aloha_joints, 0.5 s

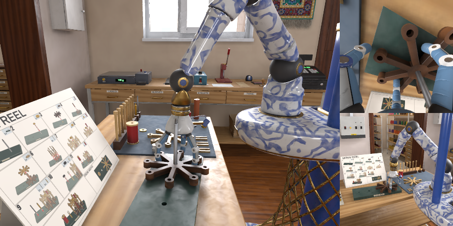R joints -38 39 -14 114 20 28 -69, 442 198 47, 2 3 -100, 19 98 3, 113, tips 0 -64 146, 56 32 146, -56 33 146. Torso joints 583. Base. Camera 419 904 405, 7 -96 -28, -100 -7 0
[-0.663, 0.681, -0.237, 1.982, 0.355, 0.488, -1.211, 0.80, 0.000, -0.064, 0.146, 0.056, 0.032, 0.146, -0.056, 0.033, 0.146, 0.583, 0.000, 0.000, 0.000]

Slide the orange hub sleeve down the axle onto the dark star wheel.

[-0.674, 0.618, -0.260, 1.998, 0.329, 0.534, -1.198, 0.69, 0.000, -0.057, 0.147, 0.048, 0.028, 0.146, -0.048, 0.027, 0.146, 0.583, 0.000, 0.000, 0.000]
